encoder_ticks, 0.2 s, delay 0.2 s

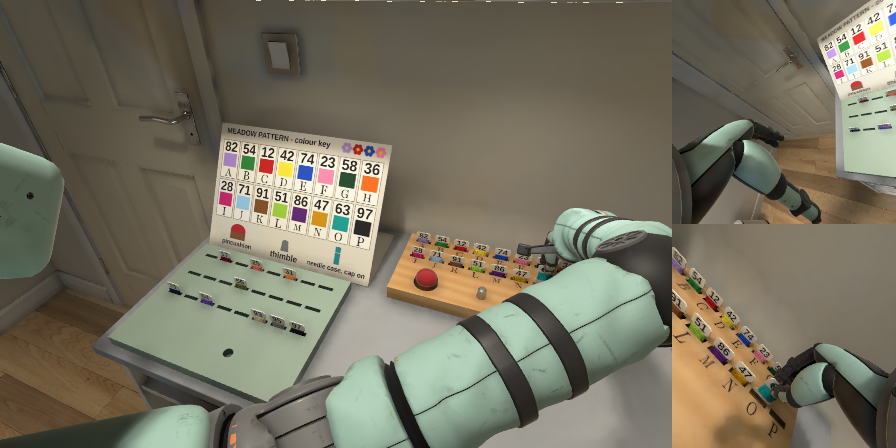R joints 39 112 -66 77 124 -20 13, 438 -720 79, 7 -4 -100, 84 -53 8, 0, tips 13 36 104, 20 44 105, 4 44 105. L joints 148 70 -94 121 -115 103 -123, 446 123 344, 0 1 -100, -98 -19 0, 81, tips 13 10 103, 18 -89 104, 3 -90 105. Torso joints 163. Base. Camera -72 -242 639, 80 -12 -59, -18 -98 -5
2489,3323,1294,2920,3464,1818,2192,0,13,36,104,20,44,105,4,44,105,3736,2846,975,3426,742,3221,652,81,13,10,103,18,-89,104,3,-90,105,163,0,0,2048

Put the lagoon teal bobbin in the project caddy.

2480,3303,1290,2910,3452,1837,2191,0,14,53,97,18,36,101,4,36,101,3736,2846,975,3426,742,3221,652,81,13,10,103,18,-89,104,3,-90,105,163,0,0,2048
